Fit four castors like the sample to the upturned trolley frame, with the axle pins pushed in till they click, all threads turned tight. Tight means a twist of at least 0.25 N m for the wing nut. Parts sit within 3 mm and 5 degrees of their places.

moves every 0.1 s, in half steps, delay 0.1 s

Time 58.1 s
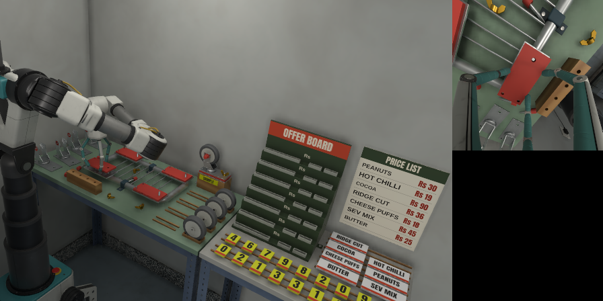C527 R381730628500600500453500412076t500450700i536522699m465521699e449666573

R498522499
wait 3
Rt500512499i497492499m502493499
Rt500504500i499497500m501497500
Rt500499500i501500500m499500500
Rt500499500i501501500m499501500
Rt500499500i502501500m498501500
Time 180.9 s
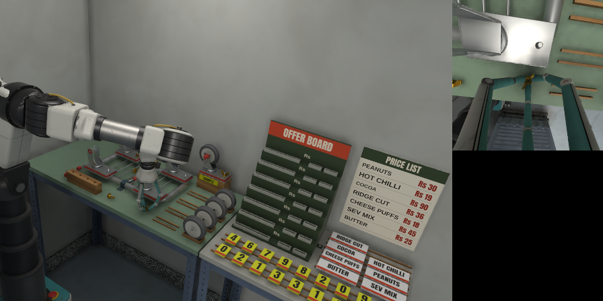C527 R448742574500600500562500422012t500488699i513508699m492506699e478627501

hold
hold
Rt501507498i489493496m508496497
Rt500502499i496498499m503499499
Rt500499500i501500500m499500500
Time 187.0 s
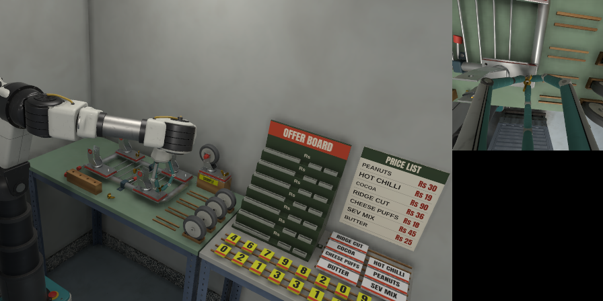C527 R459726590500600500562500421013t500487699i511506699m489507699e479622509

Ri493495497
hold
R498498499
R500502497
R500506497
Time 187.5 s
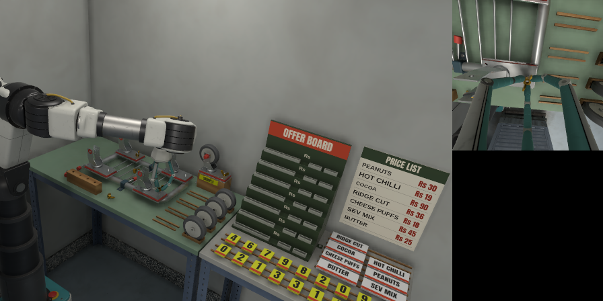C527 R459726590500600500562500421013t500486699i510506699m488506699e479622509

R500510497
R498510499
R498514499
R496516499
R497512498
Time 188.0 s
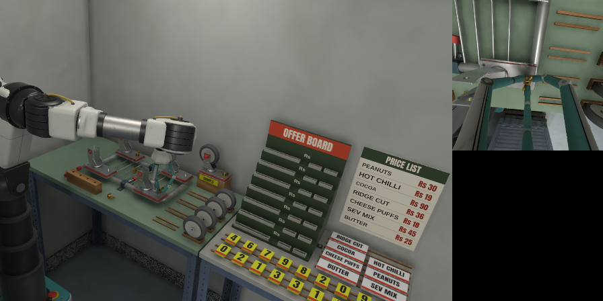C527 R459728590500600500562500421013t500486699i510506699m488506699e479623509

R497506500
Rt500509497i493494497
Rt500510496i492493496m508492496
Rt500511497i490492496m510491496
R497500498t500512496m510491495
R497500498500524500500t500511497
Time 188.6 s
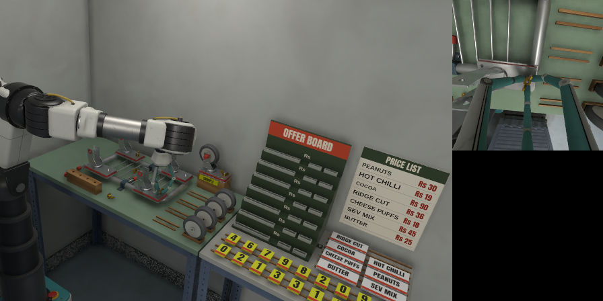C527 R459730590500600500562500421013t500486699i510506699m489506699e479624510

R497500498500568500500
R497500498500608500500
R497500498500632500500e500502497
R497500498500640500500i488495496m508489496
R496500499500642500500
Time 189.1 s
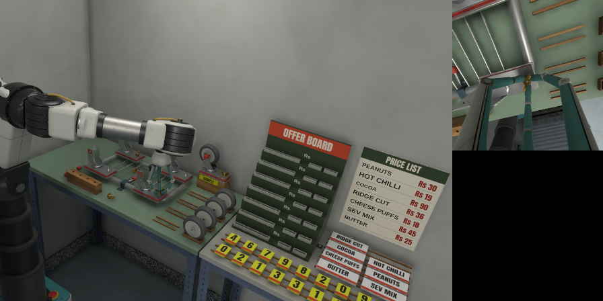C527 R459730590500600500517500401012t500486699i512504699m490507698e479624509

R496500499500642500500
R496500499500642500500
R496500499500642500500i488496496m507488496e500500500
R496500499500642500500
R496500499500642500500
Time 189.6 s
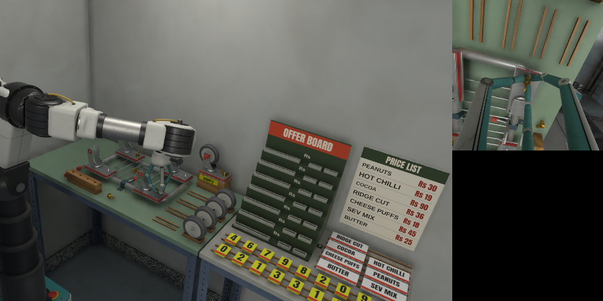C527 R459730590500600501424500435012t500486699i511504699m489507698e479625509

R496500499500642500500
R497500500500642500500
R497500500500642500500
R497500500500642500500e499506502
R497500500500642500500t500512496i490496496m508487495
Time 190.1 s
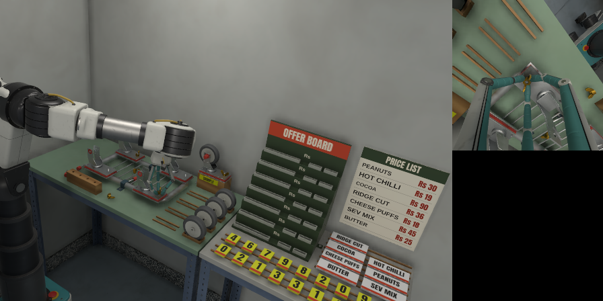C527 R458730590500600501405500532012t500486699i510505699m489506698e478626509

R497500500500616500500t500506498i495498498m504494498
R498500499500574500500t500499500i501500500m501500500
R498500499m500501500
Rt500498500i501501500m499500500
Rt500498500i502501500m498500500
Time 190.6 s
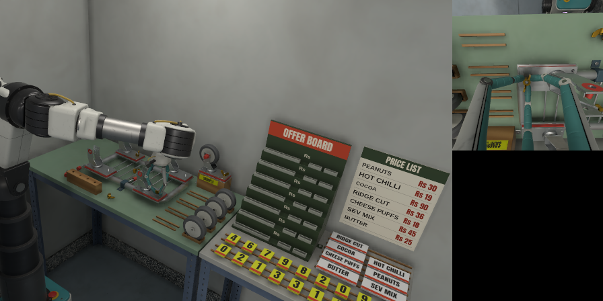C527 R458730590500600500451500587015t500485699i511505699m488508699e478627509

Rt500497500i502502500m497500500
Rm497500500
Ri501501500m497499500
Rm497499500
Rm498498500
Rm498498500
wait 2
R496492495506456499500t500494500i507504500m493501500
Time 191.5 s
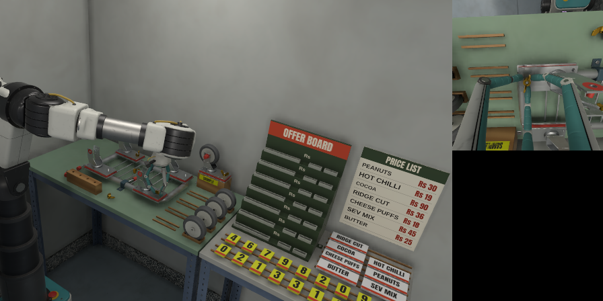C527 R458731590500600500451500587022t500482699i514507699m484509699e478627509

R497488490510412497500t500489500i512507500m486505500e501490470
R495486486514380495500t500485500i515509501m481510500e501486453
R494484485513370493500t500489500i511507500m491507500e500486454
R493486487513368490500t500494500i506504500
R494486488514366485500i502502500m502501501
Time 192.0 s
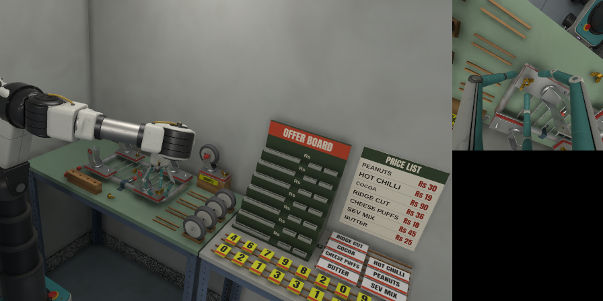C527 R458729589500600508407497537059t500465699i530517699m467518699e479625503

R494486485514366483500
R495486486515366481500
R495486486514368478500
R495486486514368475500e493492451
R495486486515370471500e491488453
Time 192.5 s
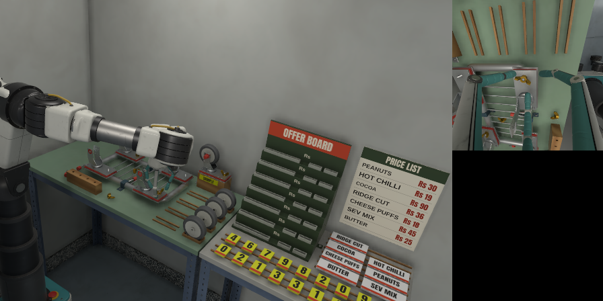C527 R458726587500598519418511445060t500464699i531518699m468519700e478624493

R495490486515372468500
R494500488513386470500
R496512489511404473500
R495524494506438482500
R495530496
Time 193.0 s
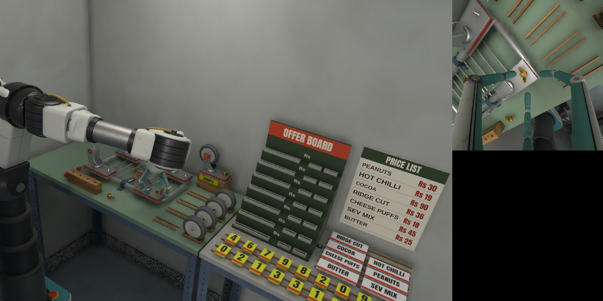C527 R457726585501596529490529405060t500464699i531518699m468519700e476622485

R496528499501490496500
R500520500
R513508500
R527502498
R534498486
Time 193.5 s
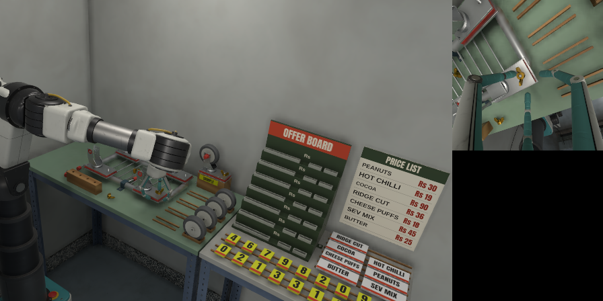C527 R458731585501595530498530405060t500464699i531518699m468519700e476624485

R532498472
R516498457
R498498450
R473498456t500504500
R456498468t500505499
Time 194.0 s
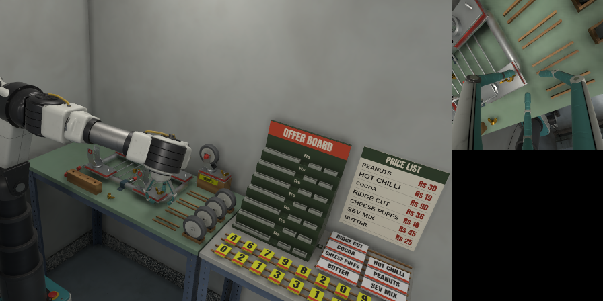C527 R463731579501595530498530405063t500460700i531518699m468519700e474623479

R446498491t500506499
R446498511t500506499
R456498534
R473498548
R496498550t500497501e513500548
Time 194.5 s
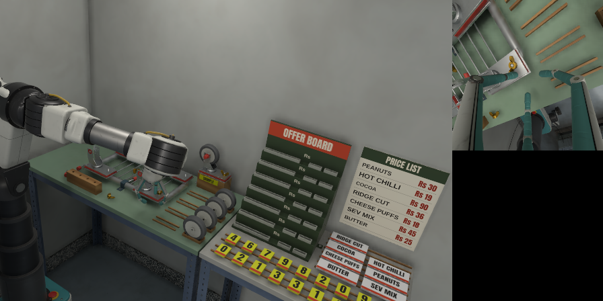C527 R454731579501595530498530405056t500469698i531518699m468519700e475624479

R518498545t500495501
R538498529t500493501
R547498511t500492501
R547496486t500493501
R539496467
